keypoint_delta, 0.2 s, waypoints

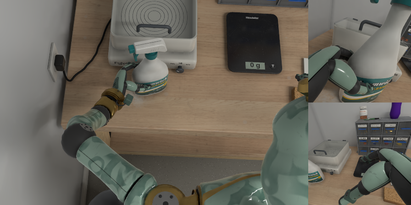R 361 868 371, -74 66 12, 17 1 99, 81, tips 13 -10 103, 18 89 104, 3 90 105. L 4 1072 513, 82 47 31, 36 0 -93, 50, tips 12 -10 104, 18 -72 106, 4 -73 105. Camera 1155, 3 93 38, 100 -3 0

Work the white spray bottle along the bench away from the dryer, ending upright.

R500500500501500500501500500 L502500501494501514505501485t501484498i500510499m499504500
